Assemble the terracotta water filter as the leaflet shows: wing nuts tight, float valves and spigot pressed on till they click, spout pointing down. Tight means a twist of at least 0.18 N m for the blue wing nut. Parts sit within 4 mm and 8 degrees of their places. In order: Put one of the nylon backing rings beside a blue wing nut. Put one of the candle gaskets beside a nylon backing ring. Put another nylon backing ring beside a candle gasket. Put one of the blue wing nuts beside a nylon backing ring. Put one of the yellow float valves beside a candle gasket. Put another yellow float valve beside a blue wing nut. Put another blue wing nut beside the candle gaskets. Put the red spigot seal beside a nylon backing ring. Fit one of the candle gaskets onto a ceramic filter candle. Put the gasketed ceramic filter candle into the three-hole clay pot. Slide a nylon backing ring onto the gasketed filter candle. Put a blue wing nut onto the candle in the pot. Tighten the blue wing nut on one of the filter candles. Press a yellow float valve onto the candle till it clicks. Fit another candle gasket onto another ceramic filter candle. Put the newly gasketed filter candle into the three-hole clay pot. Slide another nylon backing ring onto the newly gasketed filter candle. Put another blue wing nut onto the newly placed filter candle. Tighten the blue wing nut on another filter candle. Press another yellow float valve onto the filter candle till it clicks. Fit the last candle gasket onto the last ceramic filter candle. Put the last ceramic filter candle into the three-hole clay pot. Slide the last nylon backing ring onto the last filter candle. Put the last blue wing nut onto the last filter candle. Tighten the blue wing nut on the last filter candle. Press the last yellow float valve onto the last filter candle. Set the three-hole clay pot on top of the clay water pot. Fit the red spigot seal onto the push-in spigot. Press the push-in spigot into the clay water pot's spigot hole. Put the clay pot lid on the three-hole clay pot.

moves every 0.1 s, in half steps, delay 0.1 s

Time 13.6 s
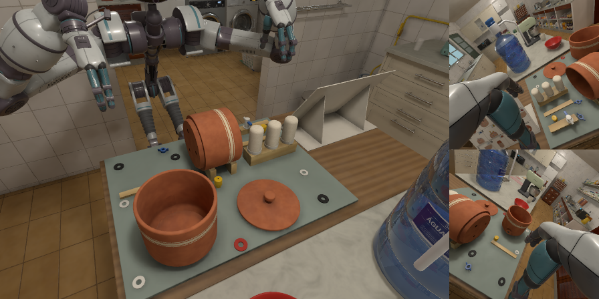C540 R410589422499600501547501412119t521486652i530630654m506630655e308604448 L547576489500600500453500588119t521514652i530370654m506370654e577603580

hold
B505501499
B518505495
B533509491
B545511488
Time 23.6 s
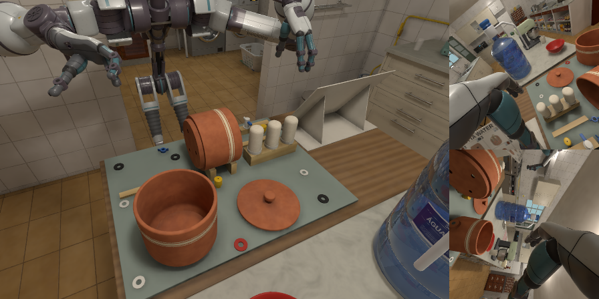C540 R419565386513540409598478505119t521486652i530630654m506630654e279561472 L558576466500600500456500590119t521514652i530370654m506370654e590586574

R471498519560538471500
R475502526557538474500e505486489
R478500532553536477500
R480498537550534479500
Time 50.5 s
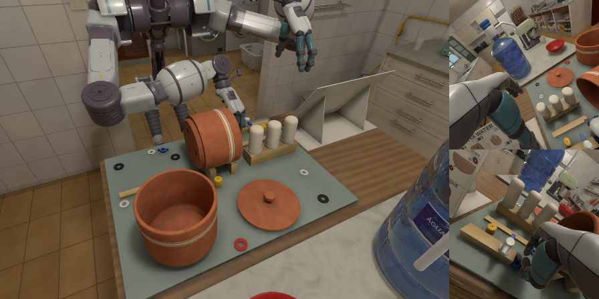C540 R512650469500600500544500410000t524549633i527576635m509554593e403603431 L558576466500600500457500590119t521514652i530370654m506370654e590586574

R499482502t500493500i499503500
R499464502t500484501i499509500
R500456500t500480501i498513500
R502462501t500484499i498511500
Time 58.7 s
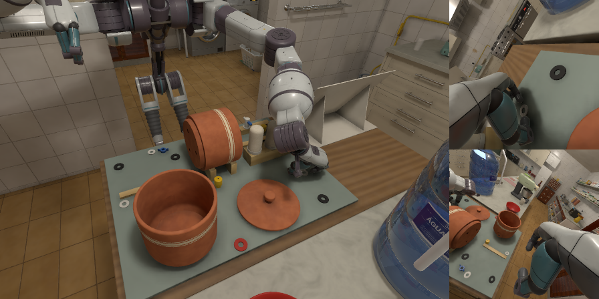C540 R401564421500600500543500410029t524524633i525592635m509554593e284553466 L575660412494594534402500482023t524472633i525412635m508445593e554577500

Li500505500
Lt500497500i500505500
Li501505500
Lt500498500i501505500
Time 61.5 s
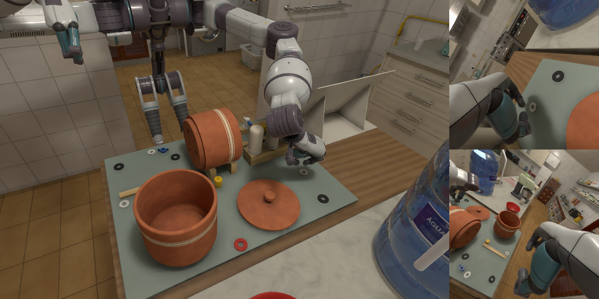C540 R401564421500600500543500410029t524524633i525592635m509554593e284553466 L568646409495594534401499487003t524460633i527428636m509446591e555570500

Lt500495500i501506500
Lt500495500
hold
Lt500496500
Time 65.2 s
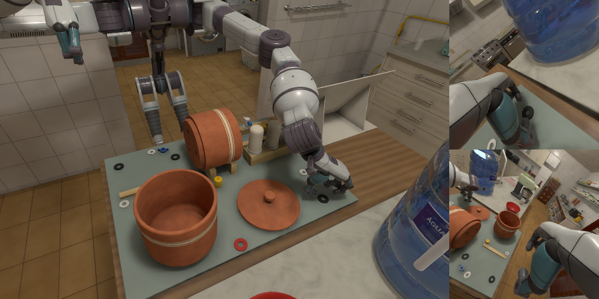C540 R401564421500600500543500410029t524524633i525592635m509554593e284553466 L583656382500600500400500495028t524476633i525408635m508446593e548576494

L501510498
L500510500
L500510500
L500510500
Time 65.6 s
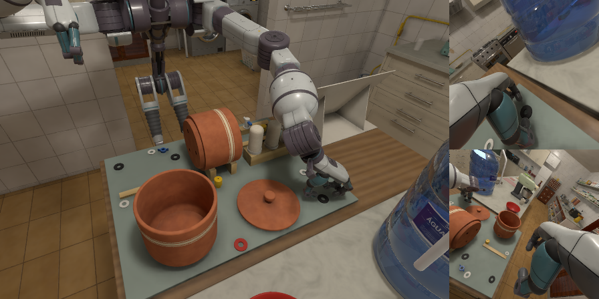C540 R401564421500600500543500410029t524524633i525592635m509554593e284553466 L583658382500600500400500495028t524476633i525408635m508446593e547578493

L500510500
L500508500
L500508500
L500506500
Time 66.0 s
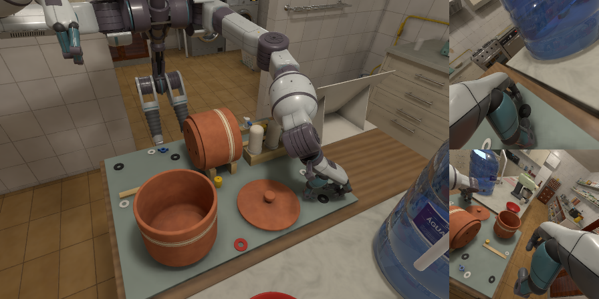C540 R401564421500600500543500410029t524524633i525592635m509554593e284553466 L583659382500600500400500495028t524476633i525408635m508446593e547579493

L500506500
L500504500
L500504500
L500504500
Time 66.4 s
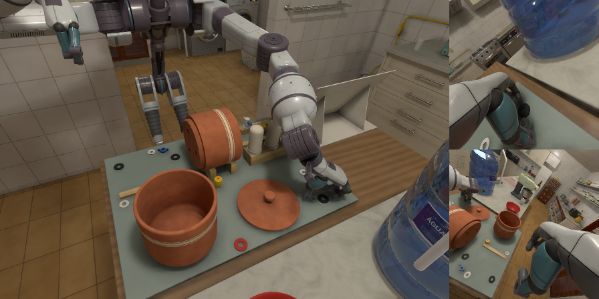C540 R401564421500600500543500410029t524524633i525592635m509554593e284553466 L583661382500600500400500495028t524476633i525408635m508446593e546580493

L500504500
L500504500
L500506500
L500500500
hold
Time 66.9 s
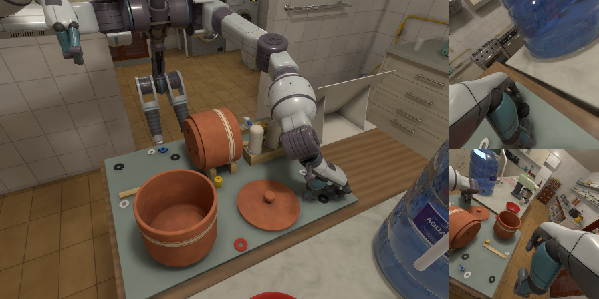C540 R401564421500600500543500410029t524524633i525592635m509554593e284553466 L583661382500600500400500495028t524476633i525408635m509446593e546580493

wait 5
Lt500497500i500504500
Lt500496500i500505500
Lt500495500
Lt500496500i501505500
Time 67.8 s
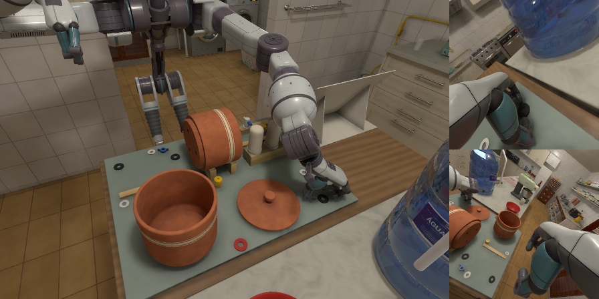C540 R401564421500600500543500410029t524524633i525592635m509554593e284553466 L583661382500600500400500495025t524474633i525411635m509446593e546580493

Lt500497500i501505500
Lt500498500i501505500
Lt500498500i500505500
Lt500497500i500505500
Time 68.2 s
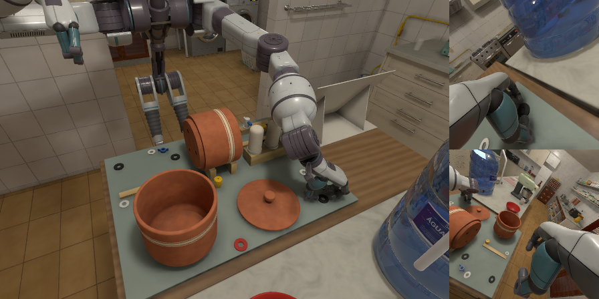C540 R401564421500600500543500410029t524524633i525592635m509554593e284553466 L583661382500600500400500495018t524469633i526417635m509446593e546580493

Lt500497500i500505500
Lt500500499i500501499
Lt500498498i500503498m500500497
L500504500m500501496
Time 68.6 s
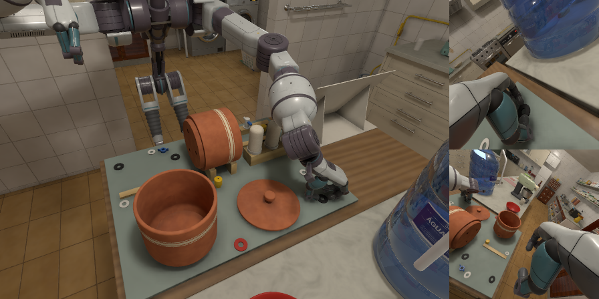C540 R401564421500600500543500410029t524524633i525592635m509554593e284553466 L583661382500600500400500495016t524469634i526419636m509446593e546580493

L500502500t500496499i501504499
Lt500498499i501503499m500500496
Lm500500496
hold
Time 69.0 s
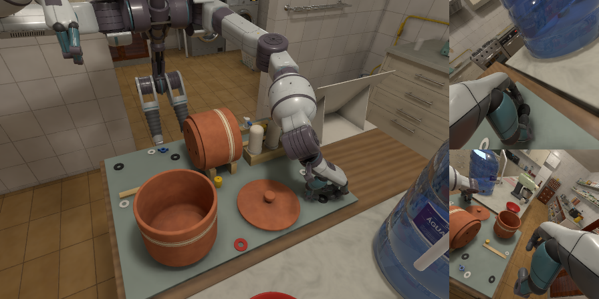C540 R401564421500600500543500410029t524524633i525592635m509554593e284553466 L583661382500600500400500495015t524468633i526418635m509446588e546580493

Lt500498499i500504499m500499497
hold
Lt500497499m500499497
Li501505499
Lm500500498
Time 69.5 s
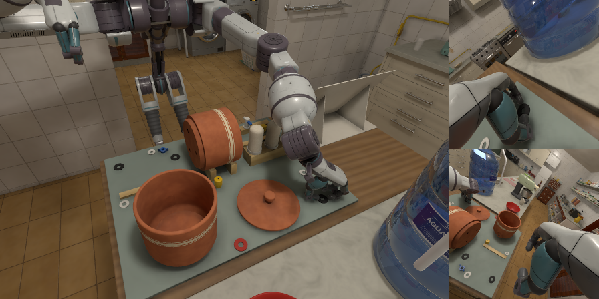C540 R401564421500600500543500410029t524524633i525592635m509554593e284553466 L583661382500600500400500495016t524468634i526418635m509445584e546580493

L500498500m500500498
L500488500
L500468500
L498448499
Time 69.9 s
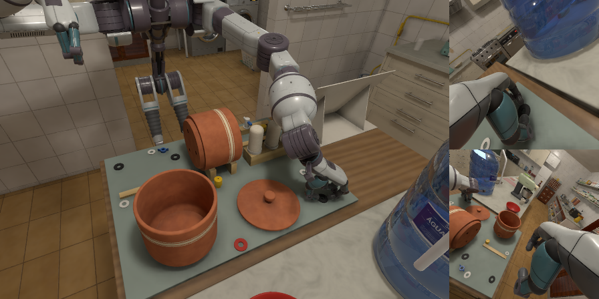C540 R401564421500600500543500410029t524524633i525592635m509554593e284553466 L583659382500600500400500495016t525468634i526419636m509445581e546579493

L474440499500506500500
L440446496502512501500
L411456491502518501500e510468502
L399466489504520502500e501472498
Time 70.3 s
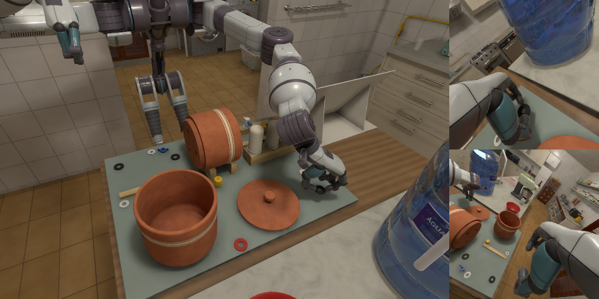C540 R401564421500600500543500410029t524524633i525592635m509554593e284553466 L575648381500600500400500500016t525468634i526419636m509445581e550574495

L396470490504520502500e496478494
L396472490504520502500e493482492
L396472490504520502500e488484488
L395472492504520502500e486484487
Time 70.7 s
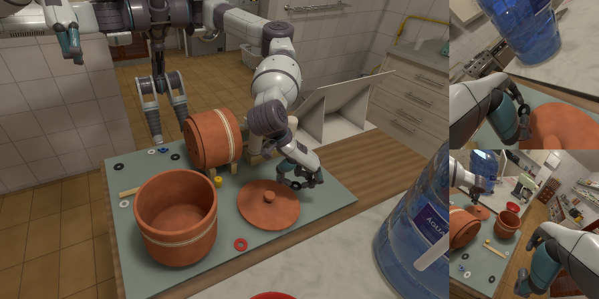C540 R401564421500600500543500410029t524524633i525592635m509554593e284553466 L554642379500600502401500515016t525468634i526419636m509445581e550569495

L394472494504520502500e485484486
L393476496503522504500e485484486
L395476497503522504500e484486488
L396476499502522501500e481488484
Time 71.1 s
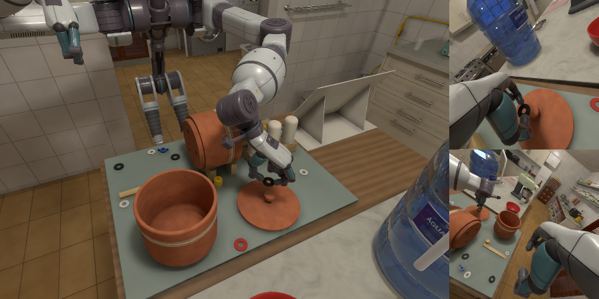C540 R401564421500600500543500410029t524524633i525592635m509554593e284553466 L532636378499600503404498529016t525468634i526419636m509445581e547566492

L394480503502522501500e479488483
L393482507501522503500e482490487
L393484511503522504500e480490486
L392488517503524504500e482492487
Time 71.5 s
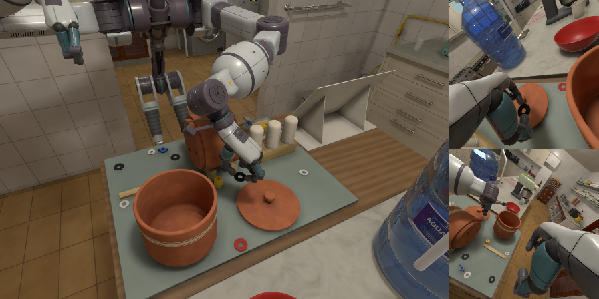C540 R401564421500600500543500410029t524524633i525592635m509554593e284553466 L510632379500600504410498544016t525468634i526419636m509445581e543563489

L396492524502524501500e486494491
L398492529499526502500e490496493
L400498534499528502500e492498494
L401502541501528503500e492500494
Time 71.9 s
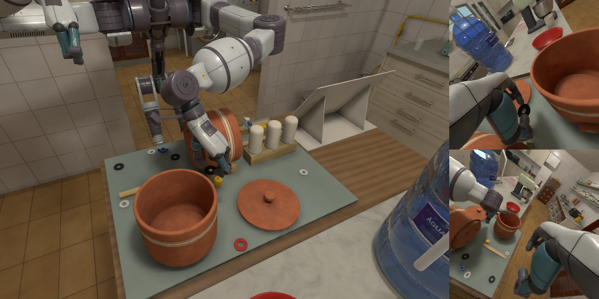C540 R401564421500600500543500410029t524524633i525592635m509554593e284553466 L489630384500600504419497559016t525468634i526419636m509445581e540562487

L404510548501530503500e498504499
L408514554499532502500e498504499
L413520558499532502500e500508500
L414522561499532502500e500512500
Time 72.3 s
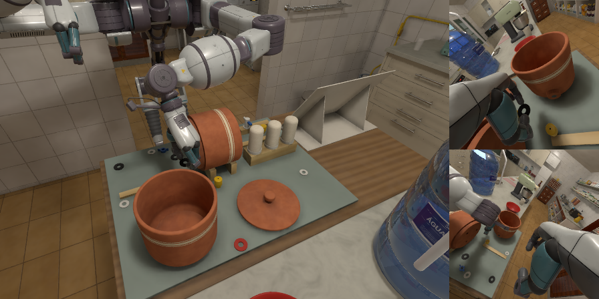C540 R401564421500600500543500410029t524524633i525592635m509554593e284553466 L469632394501600504434498575016t525468634i526419636m509445581e539562486

L417526562499532502500e498514499
L419528563499532502500e498514499
L420532566501534503500e495516497
L420530566499534502500t499498499e493516497
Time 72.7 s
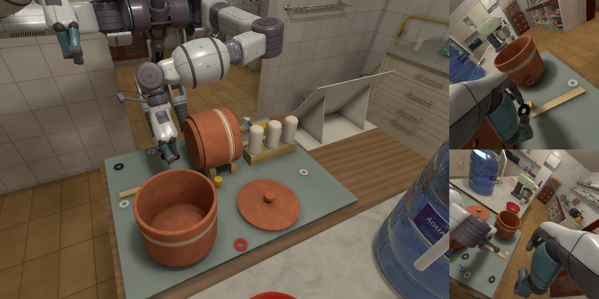C540 R401564421500600500543500410029t524524633i525592635m509554593e284553466 L452637407501600502453498588016t525468634i526419636m509445581e539564486

L422530567499534502500m500500501e489516495
L423532570499532502500t499499499i500504498m500500502e486522493
L421532569499532502500t500499499e485522490
L422534567499532502500m500500502e479520488
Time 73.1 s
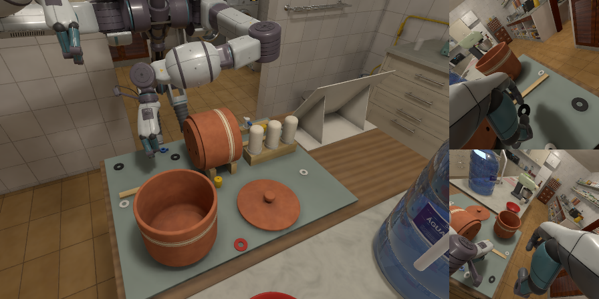C540 R401564421500600500543500410029t524524633i525592635m509554593e284553466 L435643421501600501475499597016t524468634i526419636m509445582e537567485

L435540558500528500500m500500502e480524491
L450548545500522500500e483530494
L468552529501514503500e488532497
L487550514501506503500
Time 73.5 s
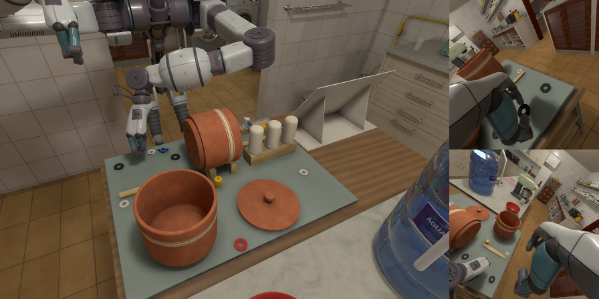C540 R401564421500600500543500410029t524524633i525592635m509554593e284553466 L423652432501600500494500600016t524468634i526419636m509445584e532572483

L499532502
L500514500
hold
hold
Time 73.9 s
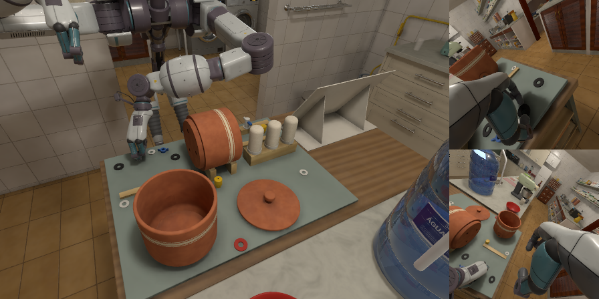C540 R401564421500600500543500410029t524524633i525592635m509554593e284553466 L422658433500600500495500600016t524468634i526419636m509445584e532577483

L500500500
L501504498
L501508498
L500510500
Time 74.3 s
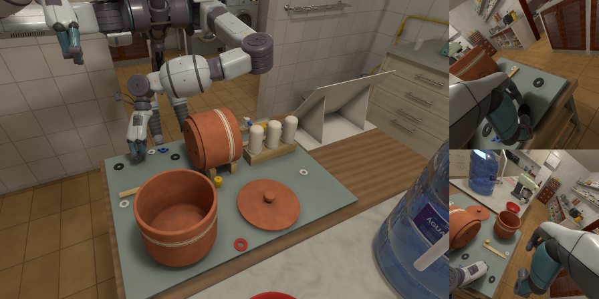C540 R401564421500600500543500410029t524524633i525592635m509554593e284553466 L422658433500600500495500600016t524468634i526419636m509445584e532577483

L500510500
L500508500
L500508500
L500506500
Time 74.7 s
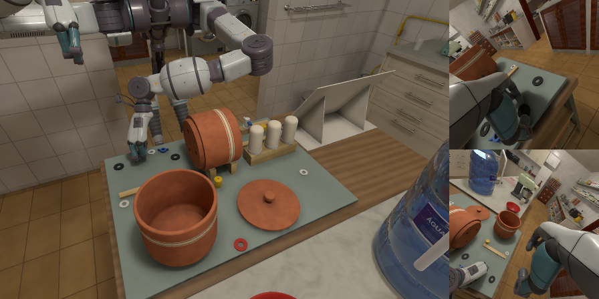C540 R401564421500600500543500410029t524524633i525592635m509554593e284553466 L422660433500600500495500600016t524468634i526419636m509445584e531579483

L500500500
hold
hold
hold
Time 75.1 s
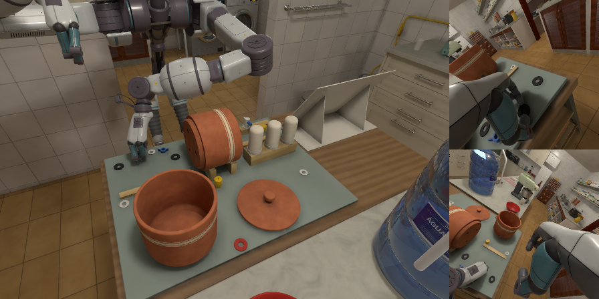C540 R401564421500600500543500410029t524524633i525592635m509554593e284553466 L422660433500600500495500600016t524468634i526419636m509445584e531579483

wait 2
Li501503499m500500501
Lt500499500i500501500
Lt500501500i500499500m500500499
Lm500500499
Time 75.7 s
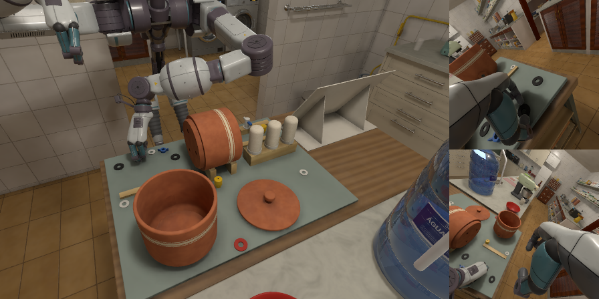C540 R401564421500600500543500410029t524524633i525592635m509554593e284553466 L422660433500600500495500600016t524468634i526419636m509445585e531579483

Lt500502500i500499500
Lt500502500i499496500m500500502
Lt500505500i499493500m500501505
Lt500504499m500500507
Lm500500506
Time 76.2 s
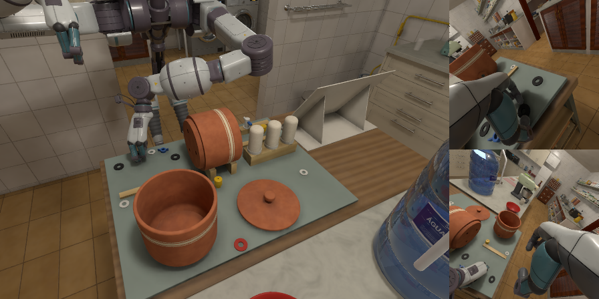C540 R401564421500600500543500410029t524524633i525592635m509554593e284553466 L422660433500600500495500600021t524471634i525415636m509445586e531579483

Li500497499m500500504
hold
Lt500499500m500500501
Li500501500
hold
